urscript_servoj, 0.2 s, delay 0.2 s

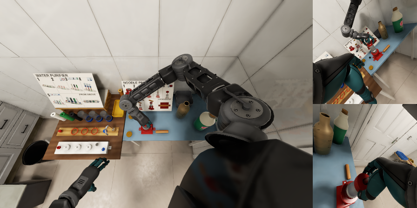R joints 67 45 -98 96 103 -86 -122, 371 -203 206, 1 0 -100, -98 17 -1, 51, tips 14 14 124, 24 79 126, 6 80 125, -10 43 56. L joints 19 54 -35 126 72 -67 -28, 386 147 312, 1 0 -100, -24 97 0, 96, tips 15 12 123, 21 -106 124, 4 -106 125, -13 -107 122. Torso joints 613. Base. Head -60 63. Camera 192 -55 917, 23 -39 -89, -87 -50 0
servoj([1.1666, 0.7850, -1.7109, 1.6726, 1.7913, -1.4945, -2.1259]) # right
rq_move(121) # right
set_thumb([0.014, 0.014, 0.124]) # right
set_index([0.024, 0.079, 0.126]) # right
set_middle([0.006, 0.080, 0.125]) # right
set_ring([-0.010, 0.043, 0.056]) # right
servoj([0.3246, 0.9442, -0.6119, 2.2016, 1.2602, -1.1764, -0.4962]) # left
rq_move(0) # left
set_thumb([0.015, 0.012, 0.123]) # left
set_index([0.021, -0.106, 0.124]) # left
set_middle([0.004, -0.106, 0.125]) # left
set_ring([-0.013, -0.107, 0.122]) # left
set_torso([0.613])
set_base([0.000, 0.000, 0.0000])
set_head([-1.0469, 1.1010])

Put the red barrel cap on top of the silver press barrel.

servoj([1.0764, 1.0335, -1.6480, 1.8250, 1.8693, -1.0186, -1.5100]) # right
rq_move(159) # right
set_thumb([0.016, 0.035, 0.121]) # right
set_index([0.023, 0.069, 0.124]) # right
set_middle([0.006, 0.069, 0.123]) # right
servoj([0.3253, 0.9450, -0.6114, 2.2024, 1.2611, -1.1777, -0.4958]) # left
set_head([-1.0453, 1.1006])
